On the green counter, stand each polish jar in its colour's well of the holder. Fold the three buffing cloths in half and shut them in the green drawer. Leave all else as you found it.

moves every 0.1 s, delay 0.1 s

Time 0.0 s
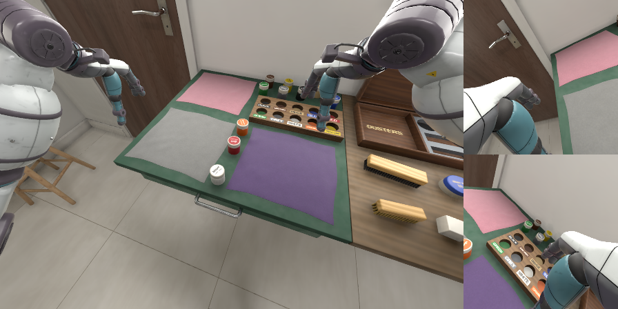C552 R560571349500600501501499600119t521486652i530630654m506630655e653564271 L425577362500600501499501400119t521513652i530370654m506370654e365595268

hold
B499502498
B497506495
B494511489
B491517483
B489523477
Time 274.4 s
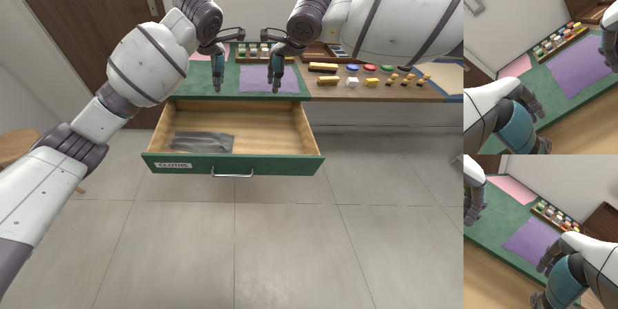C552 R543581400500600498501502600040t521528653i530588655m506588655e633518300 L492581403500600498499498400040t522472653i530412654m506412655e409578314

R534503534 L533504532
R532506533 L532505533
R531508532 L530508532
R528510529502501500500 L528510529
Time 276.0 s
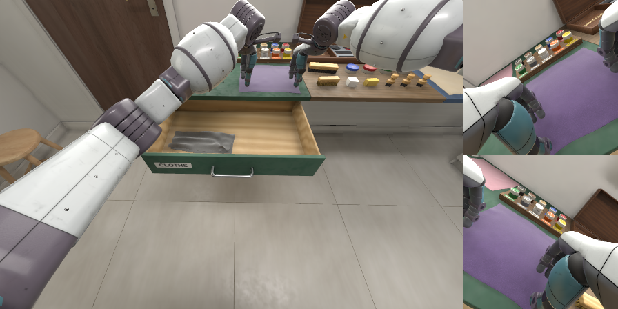C552 R570592427500600500502500600040t521528653i530588655m506588655e631527303 L519592429500600499498499400040t522472653i530412654m506412655e441571324

R497512500500499499500 L498511501
R497510500 L498510501
L499506501500500499500
hold
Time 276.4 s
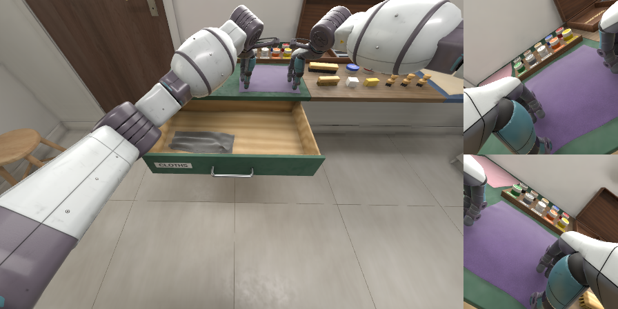C552 R569596427501600500501500600040t521528653i530588655m506588655e630527303 L519595430500600500498500400040t522472653i530412654m506412655e440572324

R500500500
hold
hold
L500501500
R500502500 L500502500
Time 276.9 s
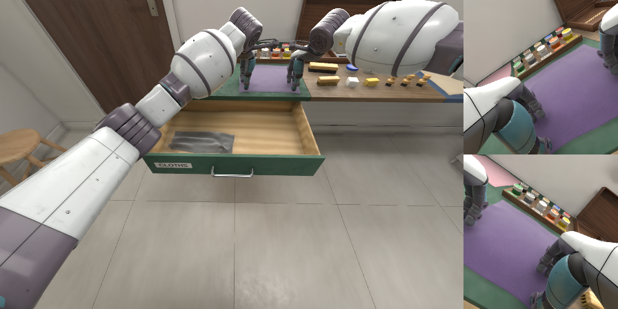C552 R569597427500600500501500600040t521528653i530588655m506588655e630528303 L519596430501600500498500400040t522472653i530412654m506412655e440573323

R500503500 L500503500
R500504500 L500503500
R500503500 L500503500
R500503500 L500503500
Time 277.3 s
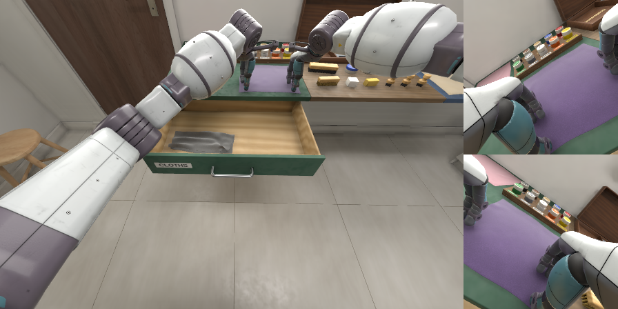C552 R569598427500600500501500600040t521528653i530588655m506588655e630528304 L519597430501600500498500400040t522472653i530412654m506412655e440573323

R500503500 L500504500
Rm500501500 L500504500
L500504500
R500504500
Ri500501500
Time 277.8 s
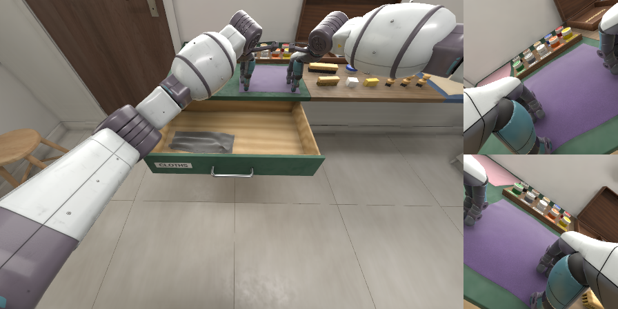C552 R569598427500600500501500600040t521528653i530588654m506588654e630528304 L519597430501600500498500400040t522472653i530412654m506412654e440574323

hold
Rt500504500i500497500m500497500 L500504500t500495500i500503500m500503500
R500503500499500500500t500505500i500496500m500495500 Lt500493500i500504500m500505500
Li500504500
R500504501t500506500i500495500m500495500 Lt500493500i500505500m499500500
Rt500506500i500495500m500495500 Lt500494499i500504500m500499500
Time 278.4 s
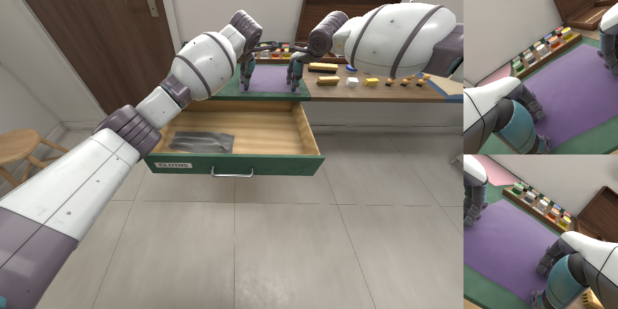C552 R569598427500600500501500600034t521531654i530585654m506585655e630528304 L519597430501600500498500400034t522469654i530416654m506414655e440574323

Ri500495500m500495500 Lt500499499i500505500
R500504500t501507499i500495500m500495500 Li500505500
Rt501502499i500495500m500495500 Li500505500
R500504501i500494500m500494500 Li500506500
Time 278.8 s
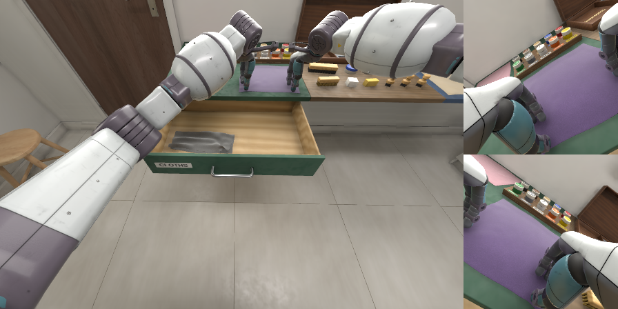C552 R569598427500600499501501600026t521534654i530581655m506580655e630528304 L519597430501600500498500400030t521467653i530420655m506413654e440574323

Ri500494500m500494500 Li500506500
Ri500493499m500494499 Lt501493499i500506498m500502499
Ri500499499m500494499 Lt502479495i500515495m500508498
R500504499m500494499 Lt500500501i500503499m500501500
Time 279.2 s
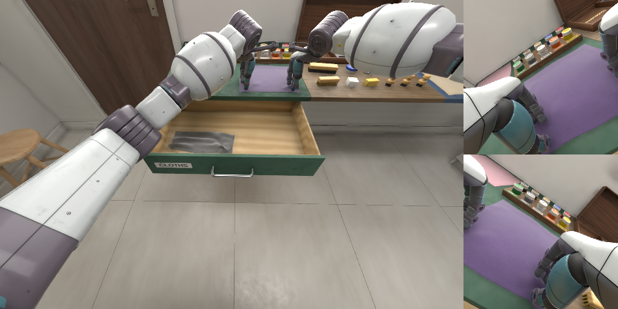C552 R569598428500600500501500600020t522535653i530577655m506573655e630528304 L519597430501600501498501400026t522465653i530424655m506414654e440574323

Rm500495500 Lt499503501i500498501m500503501
Rm500495500 Lt499505502m500498501
Rm500499500 Lt499500501
Rt501514497i500491498m500495498
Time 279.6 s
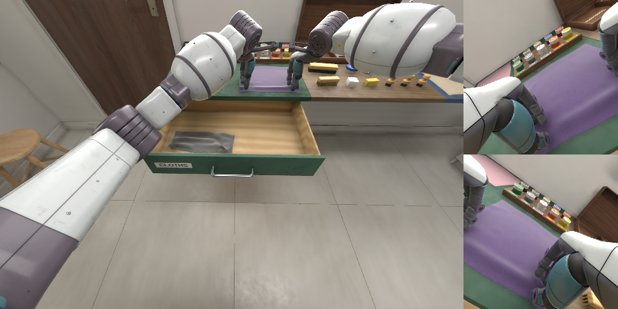C552 R569598428500600500501500600018t522535653i530577654m506569655e630528304 L519597430501600500498500400020t522461653i530426654m506416654e440574323

Rt502528491i499482494m501491495 L500504500t500497500
R500504500t504537485i499477490m501487493 Lt500496500
Rt503528488i499482492m501489494 Lt500496500
Rt502520492i500486494m500492497 Lt500496500
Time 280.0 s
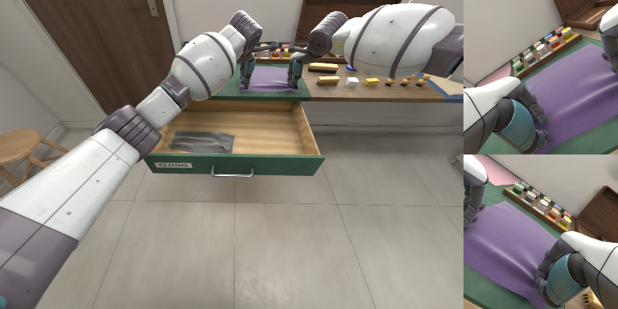C552 R569598427500600500501500600000t523554647i529565651m507562651e630529304 L519597430501600500498500400018t522458653i530426654m506415654e440574323

R501503501 Lt500496500
R501504501t503520491i501484493m500491496 Lt500495500
Rt503521491i500482493m501490496 Lt500495500
Rt503522490 Lt500497499i500501500
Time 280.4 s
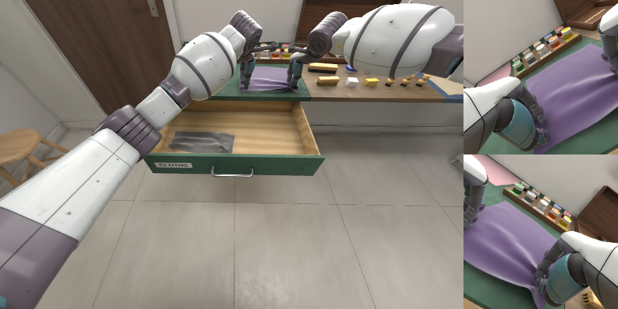C552 R569598427500600500501500600000t523555648i530567652m506561652e630529304 L519597430501600500498500400017t521456654i530425655m506414654e440574323

Ri498481492m501490496 Lt502483494i500511497m500506499
Rt503524489i498480491m500490495 Lt503469487i499520493m500511497
Rm500490495 L500504501t504464483i499525490m500513496
Rm501490495 Lt504473486i499519491
